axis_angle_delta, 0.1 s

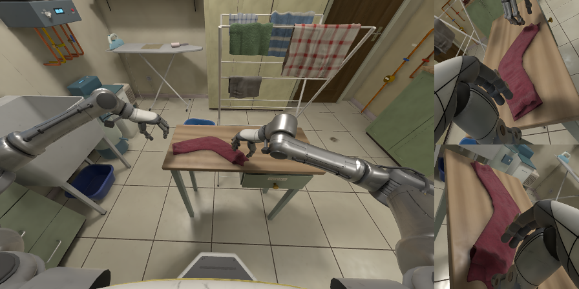R 569 -98 882, 4 5 -100, 61 79 7, 50, tips 13 18 134, 25 84 135, 7 84 135, -11 84 131. L 611 289 926, 3 -7 -100, -32 95 -7, 44, tips 14 -21 134, 25 -81 135, 6 -81 135, -11 -81 132. Base. Camera 136 3 1385, 69 2 -73, 3 -100 0

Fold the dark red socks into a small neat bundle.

right position: 0.0 0.1 -0.5; gripper: 5.3; thumb: 0.0 -0.2 0.0; index: 0.0 0.2 0.0; middle: 0.0 0.2 0.0; ring: 0.0 0.2 0.0
left position: -0.1 -0.1 0.1; rotation: 0.98 0.19 0.06 0.1; gripper: 4.4; thumb: 0.0 0.0 0.0; index: 0.0 0.0 0.0; middle: 0.0 0.0 0.0; ring: 0.0 0.0 0.0
base: 0.0 0.0 0.0
